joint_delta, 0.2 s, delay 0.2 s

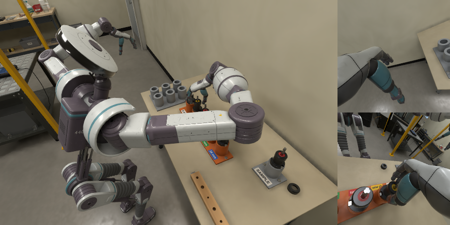R joints 130 50 -102 104 129 -70 -75, 636 -139 165, 1 1 -100, -48 88 0, 56, tips 21 20 153, 34 96 155, 9 96 155. L joints 98 96 -49 110 88 -71 16, 603 587 330, 0 0 -100, -100 0 0, 119, tips 22 14 152, 30 -130 154, 6 -130 154. Torso joints 384. Camera -47 -740 916, 44 59 -68, 74 -66 -10

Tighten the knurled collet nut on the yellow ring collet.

R493377498415495224113499t500500500i500500500m500500500 L498502497501501504500500 T502
